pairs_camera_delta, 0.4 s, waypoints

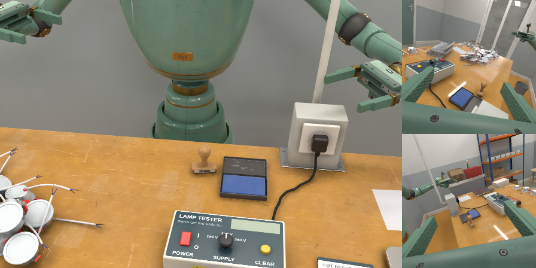R -364 -237 954, 91 30 -28, -40 54 -74, 110. L 312 -90 911, -94 26 -24, -35 -58 74, 110. Camera 1445, 1 -81 -59

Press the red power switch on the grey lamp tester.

R: position x=+0 y=-1 z=-1 rotation rx=-0.1 ry=+0.0 rz=-0.1 | L: position x=+2 y=-2 z=-1 rotation rx=-0.1 ry=+0.0 rz=+0.2
